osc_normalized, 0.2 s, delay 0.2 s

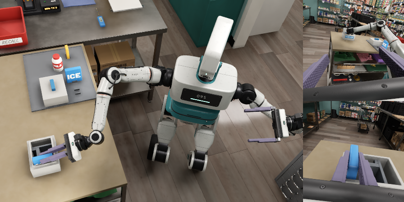R 631 -667 112, 47 -84 -26, -87 -49 0, 22. L 332 219 277, 22 -97 -13, -90 -25 35, 128. Base. Camera 1237 -182 1471, -61 -4 -79, -19 98 10

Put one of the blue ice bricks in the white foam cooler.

[0.001, -0.001, 0.002, 0.000, 0.000, 0.000, 0.16, 0.000, 0.000, 0.000, 0.000, 0.000, 0.000, -1.00, 0.000, 0.000, 0.000]
